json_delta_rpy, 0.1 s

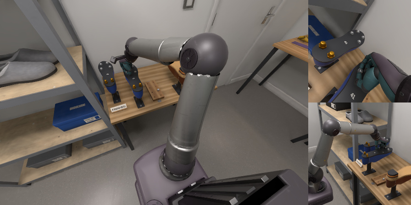R 609 44 168, -1 -1 -100, 96 28 -1, 5, tips 17 33 105, 18 61 107, 7 44 68, -10 40 61, -21 40 55. Base. Camera 9 123 627, 56 -25 -79, -40 -91 0

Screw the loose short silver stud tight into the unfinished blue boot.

{"arm": {"position": {"x": -0.5, "y": 0.3, "z": -0.1}, "rotation": {"roll": 0.1, "pitch": 0.0, "yaw": -8.9}, "grip": 0.00}}
